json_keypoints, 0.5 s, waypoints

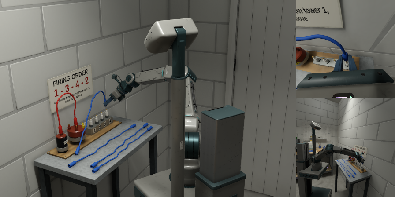R 769 72 143, 53 53 -66, 69 -72 -2, 16. Base. Camera -1043 820 850, 82 -47 -33, -50 -87 -2
{"arm": {"points": [706.1, 7.9, 222.7, 757.0, 84.7, 143.8, 781.9, 59.0, 143.0]}, "base": [0.0, 0.0, 0.000]}

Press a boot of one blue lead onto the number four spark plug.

{"arm": {"points": [701.9, 4.1, 211.5, 757.7, 74.9, 131.6, 771.8, 60.4, 131.2]}}
